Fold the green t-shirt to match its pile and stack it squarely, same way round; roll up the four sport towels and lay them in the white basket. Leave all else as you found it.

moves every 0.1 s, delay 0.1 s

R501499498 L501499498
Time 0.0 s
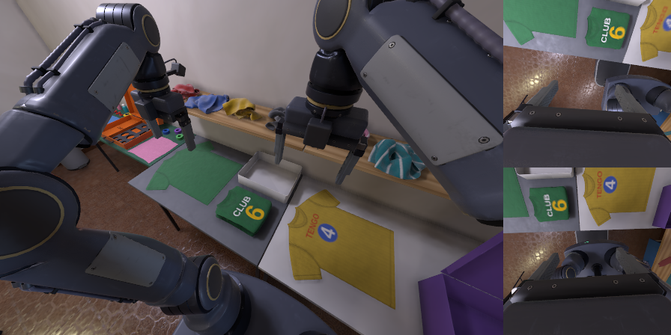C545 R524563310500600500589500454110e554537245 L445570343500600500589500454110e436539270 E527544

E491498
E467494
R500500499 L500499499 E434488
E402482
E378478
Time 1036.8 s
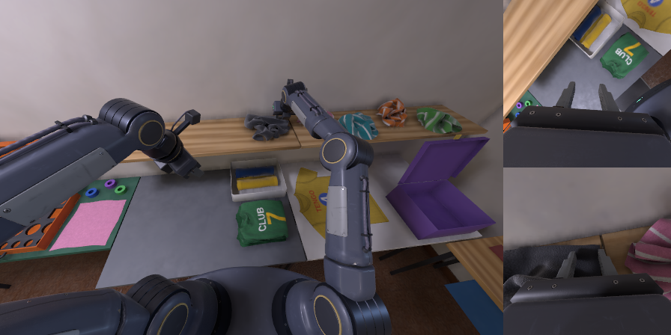C548 R534616436500578563600500501042e553573323 L455595333511591541569523432045e412542239 E500548

R500501499
R500501499
hold
R501501498
hold
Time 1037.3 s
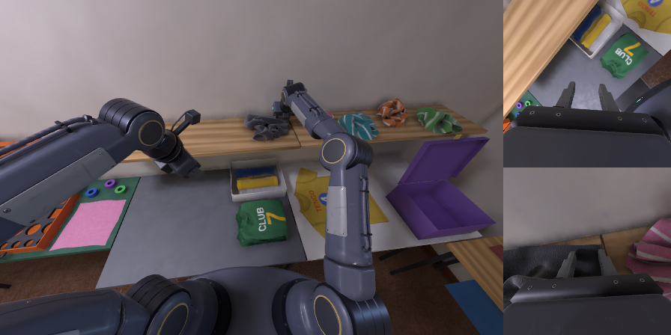C548 R534617436500578563600500501042e553573323 L455595333511591541569523432045e412542239 E500548

hold
hold
R500500499500501500495
R500501499
R500501499500500500500
hold
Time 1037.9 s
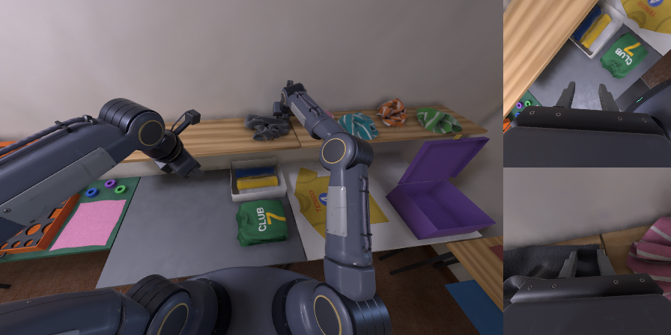C548 R534617436500578563600500500037e553573323 L455595333511591541569523432045e412542239 E500548

R500502499
hold
hold
hold
hold
hold
R500503499
hold
R501502499
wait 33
R500503499
hold
hold
R500502499
R500502499500500500494
hold
hold
hold
hold
hold
hold
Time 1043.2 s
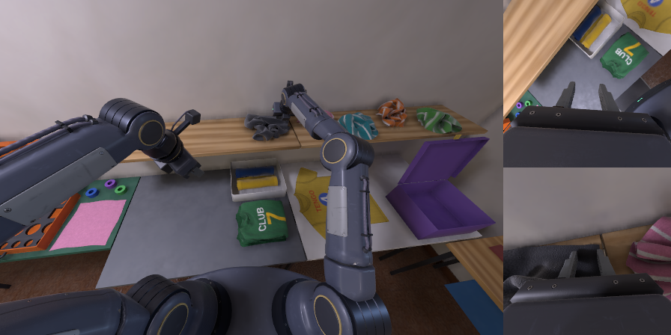C548 R534618436500577563600500500037e553573323 L455595333511591541569523432045e412542240 E500548

hold
hold
hold
R501503498499500500495
hold
R501502499500500499497
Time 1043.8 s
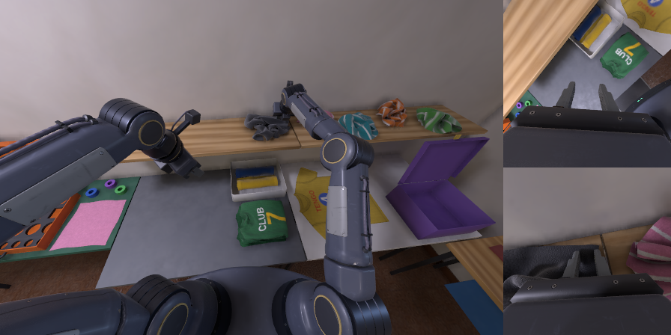C548 R534618436500577563600500500027e553573323 L455595333511591541569523432045e412542240 E500548

hold
R501502499499500500497
hold
hold
hold
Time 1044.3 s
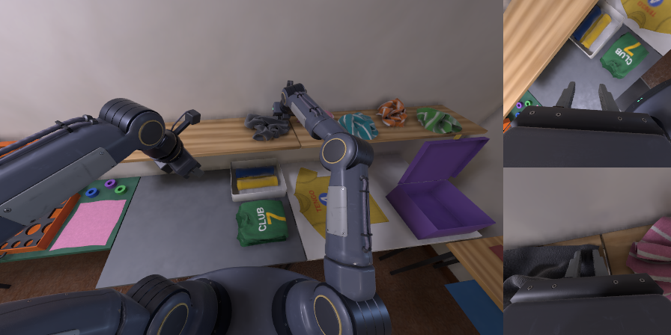C548 R534618436500578563600500500021e553573323 L455595333511591541569523432045e412542240 E500548

R501503499500500500495
hold
R501502498500500499497
hold
R501503499499500500497
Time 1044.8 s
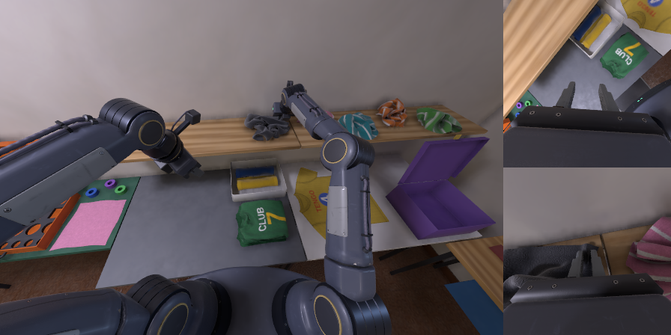C548 R534618436500577564600500500014e553573323 L455595333511591541569523432045e412542240 E500548

hold
R501502499499500500497
hold
R501502499500500500497
hold
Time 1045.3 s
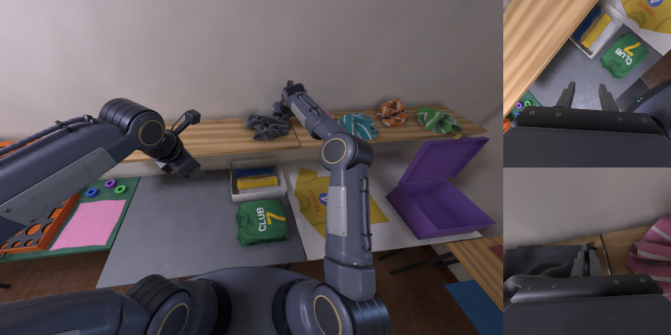C548 R534618436499577563600500500005e553573323 L455595333511591541569523432045e412542240 E500548

R501503499500500500503
hold
R501502499499500499495
hold
hold
hold
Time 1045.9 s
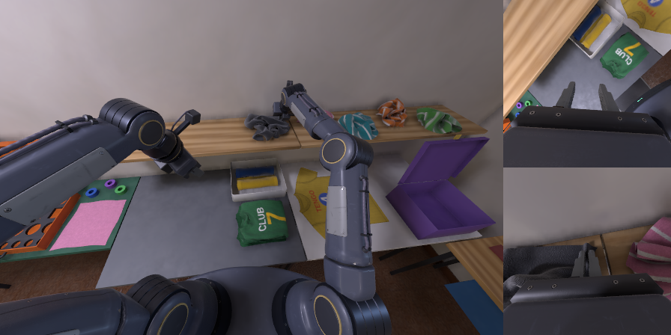C548 R534618436500578563600500501004e553573323 L455595333511591541569523432045e412542240 E500548

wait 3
R501503498
hold
hold
R501502499
hold
hold
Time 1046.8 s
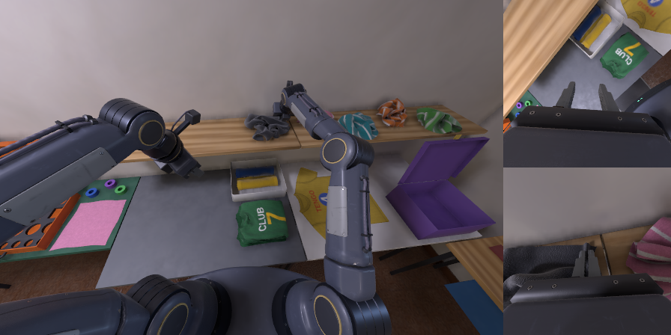C548 R534618436500578563600500501004e553573323 L455595333511591541569523432045e412542240 E500548

hold
R500493498
R498486497
R495475495500500501500
R494468493
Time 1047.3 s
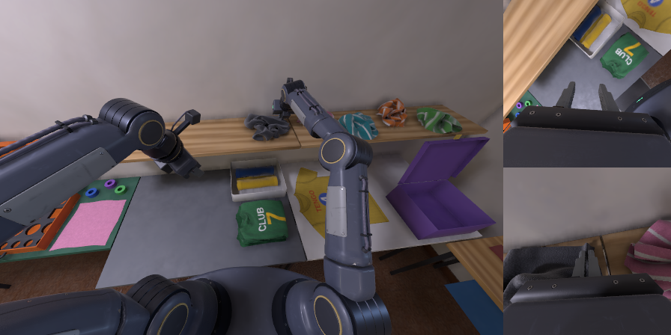C548 R533612435500578563600500501004e552572322 L455595333511591541569522432045e412542239 E500548

R492464490501499501500
R491466488502498500500
R490467485502498500500
R490468483502499500500
R489469481502498500500
